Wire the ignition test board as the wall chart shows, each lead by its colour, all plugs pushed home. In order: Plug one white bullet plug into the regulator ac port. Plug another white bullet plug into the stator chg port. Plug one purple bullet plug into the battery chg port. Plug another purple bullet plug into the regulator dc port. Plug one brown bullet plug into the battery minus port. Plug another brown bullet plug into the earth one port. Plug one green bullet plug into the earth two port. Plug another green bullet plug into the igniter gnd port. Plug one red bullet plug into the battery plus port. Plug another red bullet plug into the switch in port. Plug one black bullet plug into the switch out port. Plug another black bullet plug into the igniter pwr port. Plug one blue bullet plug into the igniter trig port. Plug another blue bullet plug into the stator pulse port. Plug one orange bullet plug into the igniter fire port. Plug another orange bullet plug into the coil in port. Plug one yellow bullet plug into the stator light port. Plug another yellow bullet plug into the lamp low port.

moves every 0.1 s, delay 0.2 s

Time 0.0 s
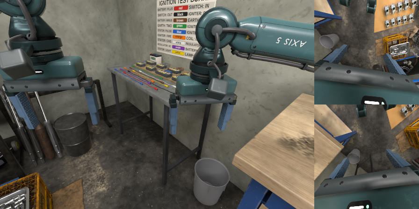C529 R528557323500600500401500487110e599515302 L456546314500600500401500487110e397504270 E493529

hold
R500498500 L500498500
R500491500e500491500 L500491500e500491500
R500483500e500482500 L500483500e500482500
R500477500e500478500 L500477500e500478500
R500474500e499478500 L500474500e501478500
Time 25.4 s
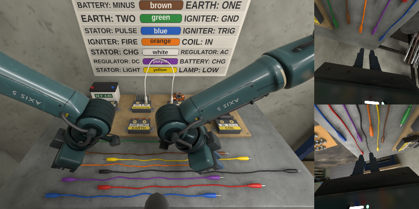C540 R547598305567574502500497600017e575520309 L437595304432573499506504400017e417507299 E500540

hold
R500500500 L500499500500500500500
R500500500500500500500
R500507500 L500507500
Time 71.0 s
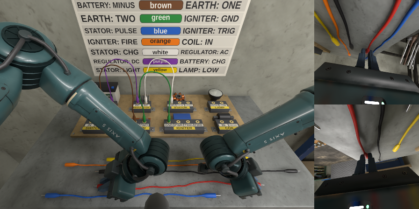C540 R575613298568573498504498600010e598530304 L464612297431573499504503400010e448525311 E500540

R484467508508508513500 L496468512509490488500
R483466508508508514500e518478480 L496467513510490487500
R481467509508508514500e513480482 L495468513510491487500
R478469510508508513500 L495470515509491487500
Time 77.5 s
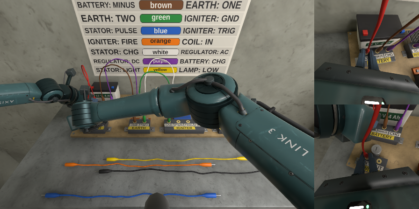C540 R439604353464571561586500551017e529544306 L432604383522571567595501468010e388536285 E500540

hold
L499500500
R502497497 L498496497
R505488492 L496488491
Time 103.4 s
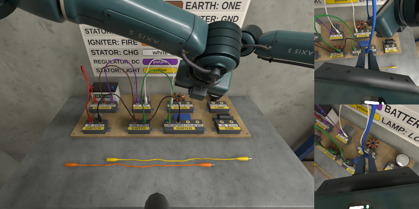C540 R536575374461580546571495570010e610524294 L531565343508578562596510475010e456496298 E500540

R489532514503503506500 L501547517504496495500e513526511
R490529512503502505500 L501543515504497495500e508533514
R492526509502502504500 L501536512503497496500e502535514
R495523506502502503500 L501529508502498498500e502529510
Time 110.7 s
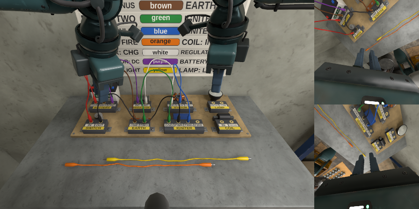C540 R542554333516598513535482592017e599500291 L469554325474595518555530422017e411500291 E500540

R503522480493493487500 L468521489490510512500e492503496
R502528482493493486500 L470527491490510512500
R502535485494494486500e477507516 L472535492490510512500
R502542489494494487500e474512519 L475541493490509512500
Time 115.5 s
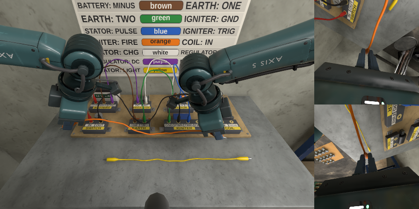C540 R547582319543590503514490599010e592506299 L446571319452588505529521407010e404507291 E500540

R509480516505505514500 L544475515511490488500
R510484517505505514500 L547479517511490488500
R511487518505505514500 L550484517511490488500
R512490518505505514500 L552488517510490488500e531491508
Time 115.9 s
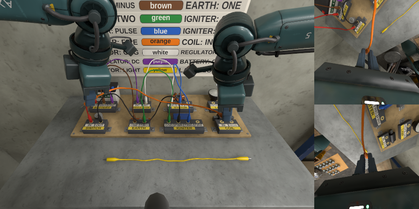C540 R551570325523597508524486596010e606505289 L464557325467593513547528417010e412499291 E500540

R512492518505505514500 L553491518510490487500e533492508
R512494519505505514500 L555493518511490487500
R511496519505505514500 L555495519511491488500
R511497519506505514500 L555497519511491488500
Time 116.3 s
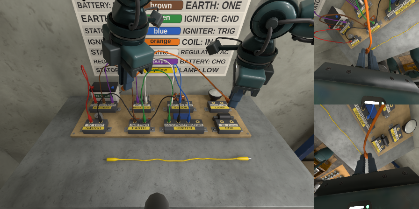C540 R556565333502599514534486593010e616510282 L486550333482595524565530430010e426496295 E500540

R512499518506505514500 L554499518511490488500
R512500518505505514500 L553502518511490488500
R512502519505505514500 L552506518511490487500
R511505518505505514500 L550510518511490487500
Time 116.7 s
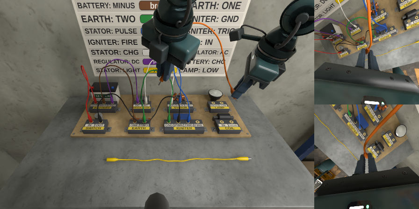C540 R561564341482596523544487589010e624517276 L511549341494593537580527446010e442496298 E500540

R510510516505505514500 L547516517511490488500e536508500
R509515515506505514500 L542524516511490488500
R507523513505505514500 L532535513510491488500
R505530510504505512500 L522545510509492489500
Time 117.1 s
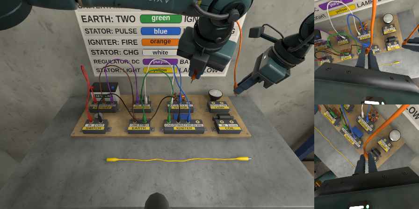C540 R566566349464588532553491584010e629525271 L533553349503586551591518464010e459499300 E500540

R502535506504504510500e506515491 L510551506508494491500
R500536502504503508500e504513494 L502553502506495493500
R499535500503502507500e503512496 L498552501504495494500e507527510
R499534500502502506500 L499548501504496495500e501538514
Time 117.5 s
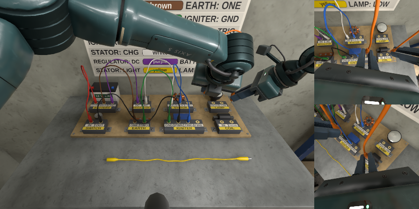C540 R568579353451578540560496580010e632532266 L543571353509576564597507477010e469507302 E500540

R500530501501502505500 L500541501503497496500e499541514
R500524501501501503500 L499532501503497497500e499534510
R499518500 L499522500e499524506
R500513499 L500514500e499515503
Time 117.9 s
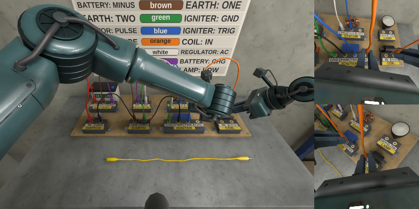C540 R568593354446571544563500578010e633537265 L543592354510571569599501484010e470521307 E500540

R500507500 L500506500e499509502
Le499503501
hold
L500500500
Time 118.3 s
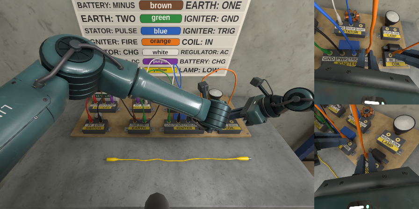C540 R568599354445571545563500578010e633539266 L543599354510570571599500486010e470529309 E500540

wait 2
R500500500 L500501500
R500502499 L501503500
R500506499 L501507500
R500508499 L500509500
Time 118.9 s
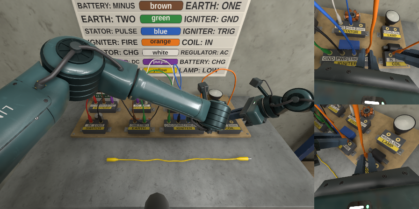C540 R568600354445571545563500578010e633539266 L543599354510570570599500486010e470529309 E500540

R500506500 L500506500
hold
hold
hold
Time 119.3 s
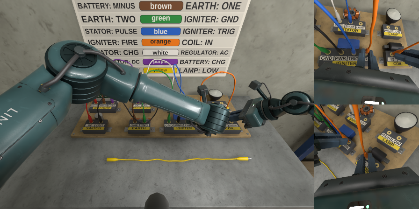C540 R568602354445570545563499578010e633540267 L543602355510570571599500486010e470531309 E500540

R500508500 L500509500498500500500
R500515500499500499500 L500516500e498515502
R500518500498500499500 L501519500497500500500e497522503
R500521500497500498500 L501522500
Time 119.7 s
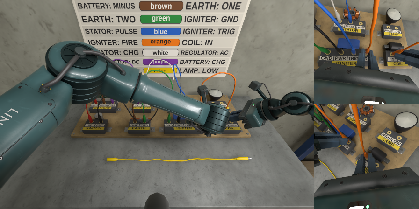C540 R568603354445570545563499578010e633540267 L543602355510570571599500486010e471531309 E500540

R500521500 L501522500
hold
L501518500495501501500
hold
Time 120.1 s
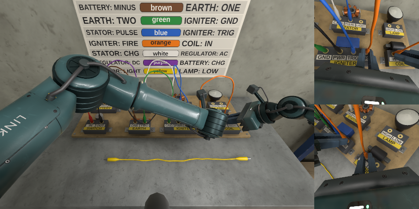C540 R568605355446570546564498577010e633541269 L544605356510569572599500486010e470537311 E500540

R500516500 L501516500
R500508500497500499500 L501508500496501501500
R500500500498500500500 L500501500498501501500
R500498500 L500499500
L500499500499500500500
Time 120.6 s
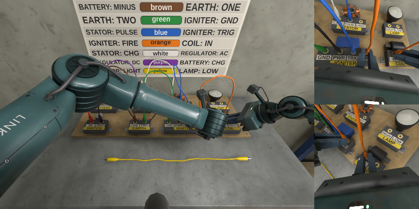C540 R568605354445570546564499577010e633541268 L543605355510569571599500486010e470536310 E500540

R500498500500500500500
hold
hold
hold
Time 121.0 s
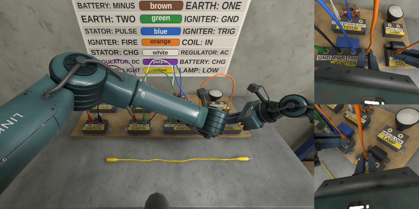C540 R568605354445571545563500577010e633540267 L543605354510570571599500485010e469536310 E500540

R500498500500500500510 L500499500500500500510
R500498500501500500507 L500499500500500500507
hold
hold
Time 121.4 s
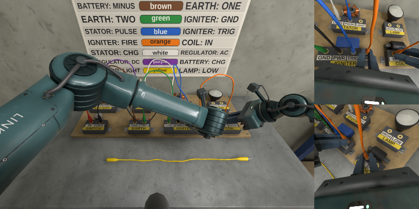C540 R568604354445571545563500577015e632540267 L543605354510570570599500485010e469536310 E500540

R503497497 L500496496
R508487493 L498487490
R512473490499500500500 L496474484499500501500
R513461488499499498500 L494461482498502502500
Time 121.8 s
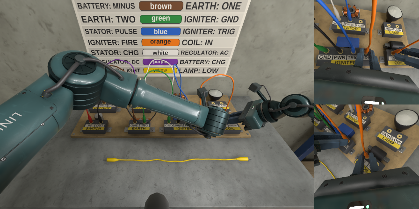C540 R569603353445570545563499577017e633540266 L543603353510570570599500485017e469535309 E500540

R511453489498498495500 L492453484497503504500
R506450492497497493500 L490450490496504506500e486466495
R503449495497497492500 L489450494494506507500e485466493
R501450495497497491500 L487450495493507508500e483471493
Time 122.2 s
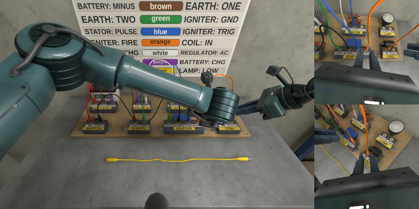C540 R574588349447573544562498578017e636538258 L541588347510572568598503483017e464524309 E500540

R500454494496496489500e495480510 L482454494492507509500
R501461491495495487500 L476462492491508511500
R501471489495495486500 L471472490490510512500
R501480488495495486500 L469480489490510512500
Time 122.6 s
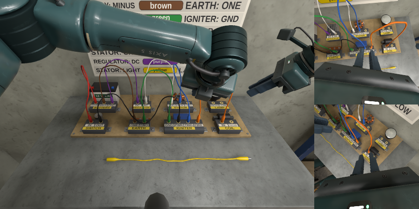C540 R575563345458583536557493582017e635531260 L533564343507581558595513470017e456511306 E500540

R501486487495495486500 L467485488490510512500
R501490487495495486500 L466490488490510512500
R501493487495495486500 L465493488490509512500
R501495486495495486500 L465496487489509513500
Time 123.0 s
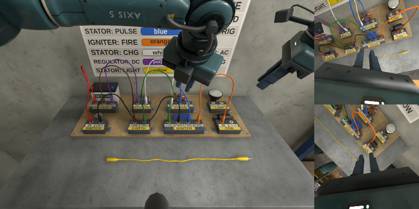C540 R575555340475593527548488587017e632524265 L519555337499590544585523453017e446506305 E500540

R502497486495494486500 L465497487489510513500
R502499486494495486500e492486507 L464498487490510512500
R501500486494495486500 L464500487490510512500
R501501486495495486500 L465502487490509512500
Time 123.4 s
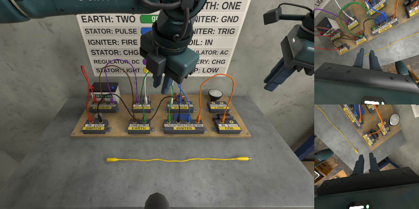C540 R576553333494598519538485591017e628519269 L504553332488595530572529437017e438504303 E500540

R501504487495495486500 L466504488490509512500e487492492
R501507488495495486500 L467507488489510513500e490483487
R501510488495494486500 L469509489489510512500e492487490
R501513489495495486500 L471513490490510512500e494491493
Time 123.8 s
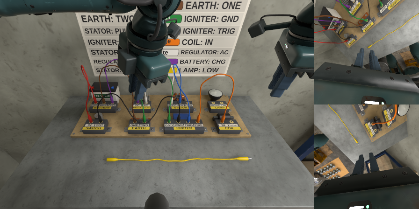C540 R576554327514598511528485595017e625514272 L488554326474595518556530422017e430503301 E500540

R501517490495495486500 L473517491490509512500e497495496
R501521490495495486500 L475521491490509512500e500501500
R501528492495495486500 L478527492489510512500e506501502
R500534494495495486500 L482534494489510512500e511505506
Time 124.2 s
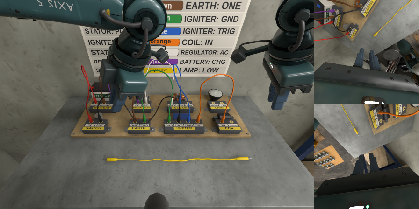C540 R577560323534594506517487598017e621511277 L476561321459591508538525411017e427499298 E500540

R500541495495495487500 L486540495490510512500
R500547496495495487500e481510526 L490547497490510512500
R500550497495495487500e477513529 L492550498490510511500
R499552497495495487500 L493551498490510511500
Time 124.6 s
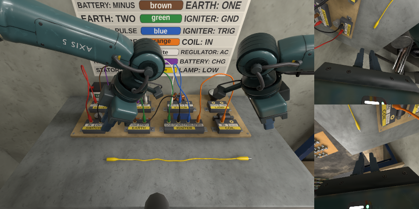C540 R577576320553585503507492599017e615513285 L469576319444583501520515403017e431502301 E500540

R499546497496495488500 L494545498492508510500
R499534498497496491500 L495534499494506507500
R500521499498498495500 L497521499496504504500
R500509500
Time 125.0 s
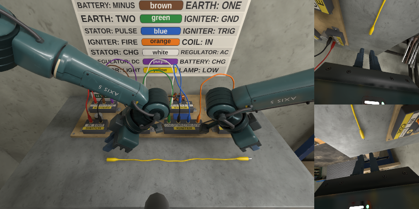C540 R577597319568573502499499600017e604521298 L466597318431572498505503400017e441516308 E500540

L500501500500501500500
hold
hold
R500513500 L500513500
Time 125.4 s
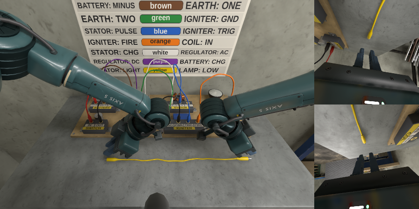C540 R577601319570571501498500600017e600524301 L465601318429571499502500400017e443520310 E500540

R500526500 L500526499
R500527500 L500527500
R500521500 L500520500
R500515499 L500515500
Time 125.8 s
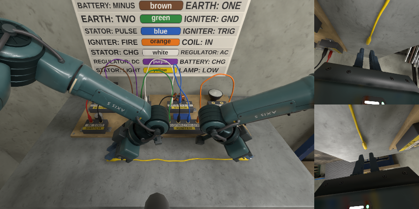C540 R577608319570571501498500600017e600528302 L465608318429571499502500400017e444523311 E500540

R500511500 L501512500
R500506500
R500502500 L500502500
hold
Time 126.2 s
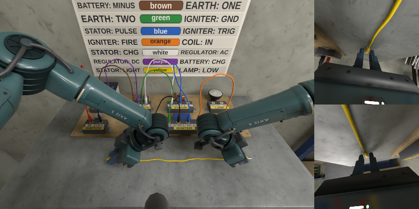C540 R577615319570571501498500600017e598532304 L465614318429571499502501400017e446529312 E500540

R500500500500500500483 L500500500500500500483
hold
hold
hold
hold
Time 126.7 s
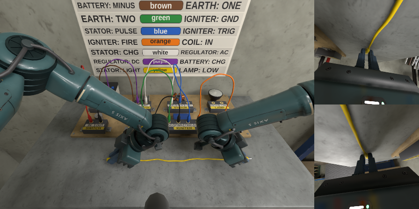C540 R577615319570571501498500600011e598533304 L465615318429571499502501400011e446529312 E500540

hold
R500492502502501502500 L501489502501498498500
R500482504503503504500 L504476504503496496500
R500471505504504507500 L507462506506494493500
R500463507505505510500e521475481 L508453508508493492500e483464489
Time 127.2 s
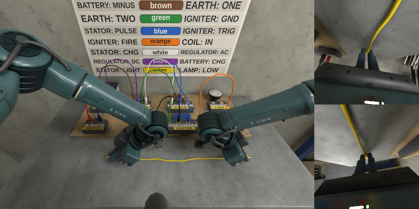C540 R577612319569573502499498600010e599532303 L466611319431572498504502400010e445527312 E500540

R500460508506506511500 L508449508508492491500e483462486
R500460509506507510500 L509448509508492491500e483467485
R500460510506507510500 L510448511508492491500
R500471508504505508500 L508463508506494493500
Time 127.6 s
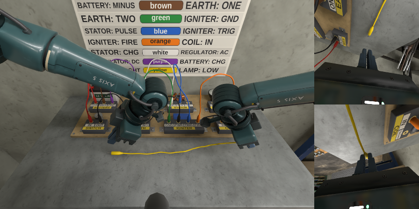C540 R577596323557582503508490599010e608522296 L469590322441581501516512402000e438513308 E500540

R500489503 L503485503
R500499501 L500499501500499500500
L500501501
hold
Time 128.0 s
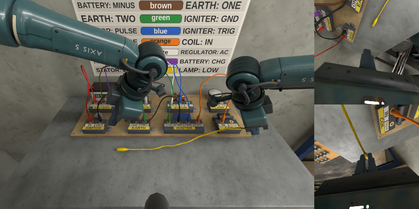C540 R577586325550587504515487598010e613518289 L472577325447585503524517404000e433505303 E500540

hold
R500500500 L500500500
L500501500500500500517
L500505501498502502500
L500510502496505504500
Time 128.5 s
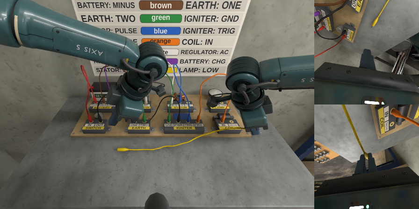C540 R577586325550586504515487598010e613518289 L472578325447585502524517404000e433505303 E500540

L500518503493507507500
L500526504492509509500
L501535505491510509500
L501538504492509508500
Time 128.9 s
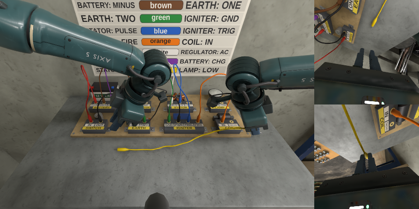C540 R577586325550586504515487598010e613518289 L472582325442582500517513402017e437508305 E500540

L501533502494506506500
L500525501496504503500
L500514501
L500504500500501500500
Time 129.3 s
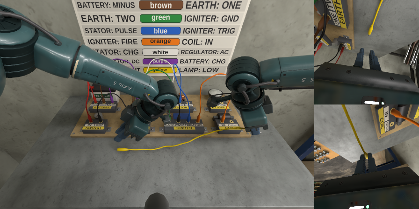C540 R577586325550586504515487598010e613518289 L472597327433574499504502400017e446519310 E500540

L500500500
hold
L500502500
L500513500
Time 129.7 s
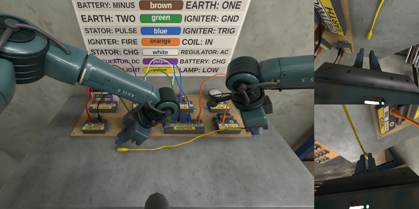C540 R577586325550586504515487598010e613518289 L472601327432573499502500400017e447522311 E500540

L500525500
L500526500
L501521500
L500515500
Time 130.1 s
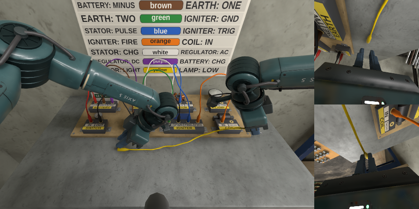C540 R577586325550586504515487598010e613518289 L472606327432573499502500400017e448526312 E500540

L500511500
L500506501
hold
hold
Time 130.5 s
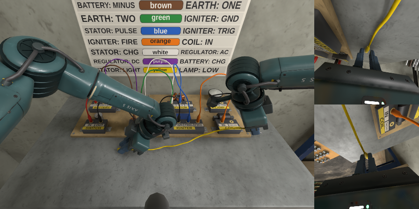C540 R577586325550586504515487598010e613518289 L472614327432573499502500400017e450531312 E500540

L501500499500500500483
hold
L500500500
hold
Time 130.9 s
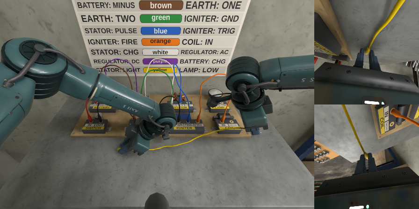C540 R577586325550586504515487598010e613518289 L472614327432573499502501400011e450531312 E500540

hold
hold
R500496502501501502500 L502489502502498498500
R500492503502502504500 L504476504504496496500
R500487505504504506500 L506462505506494493500e487469494
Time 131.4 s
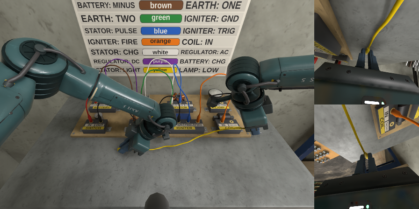C540 R577586325550586504515487598010e613518289 L472614327432573499502500400010e450531312 E500540

R500485507505505508500 L507453506507493492500
R500483507505505509500 L508447508507492491500
R500483507505505508500 L509447508508492491500
R500483509505505509500 L510448509508491491500
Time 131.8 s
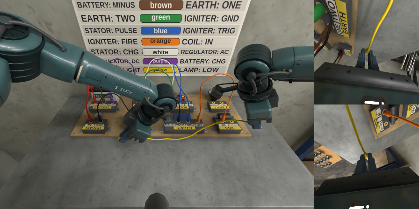C540 R577582327544590506520484597010e616517286 L474602329438578500509507401010e445519310 E500540

R500483510505505509500 L511449511509491490500
R501484513505506510500 L515453514510491489500
R500485516506506511500 L519457516510490489500
R500488519507506511500 L522464519510490488500
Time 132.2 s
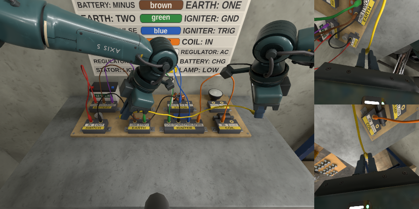C540 R577574331530595510531480593010e620517281 L479576334452587504525518405010e438507305 E500540

R500490520507506511500 L525470520510490488500
R501491522506507511500 L527476521511490488500
R501492524506507511500 L529480523511490488500e514493497
R500494525506506511500 L529484524511490488500
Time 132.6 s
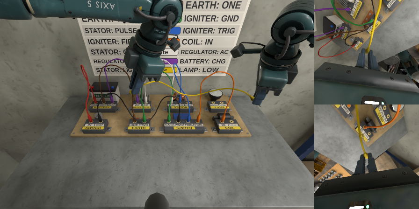C540 R577568339515597517543478587010e623518278 L488559341467594512543526414010e439501302 E500540

R500494525507506511500 L531487525511490488500
R501495526507506511500e500501500 L533491526511490488500
R501496527506506510500 L533493526510490488500
R500496528506506511500 L533495526511490488500
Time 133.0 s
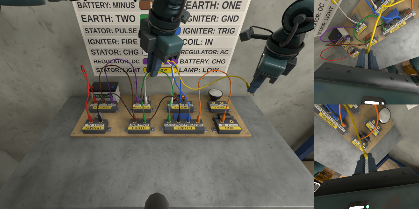C540 R577565350501597525555479581010e624520278 L501551352481595523561530427010e447500301 E500540

R500498528507506511500 L533497526511490488500
R501499528507507511500 L534499526511491487500
R501501527507507511500 L533501526511491487500
R500503526507506511500 L531505525511490488500
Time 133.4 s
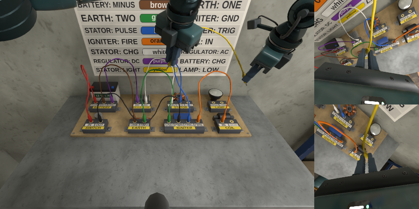C540 R577563362488593535566482573010e623521279 L516549363493593536577528442010e457502302 E500540

R501506525506506511500 L529510524511490488500
R501510524506506511500 L527516523511490488500
R500516522507506511500 L524524521511490488500
R500524518506506510500 L519535516510491489500
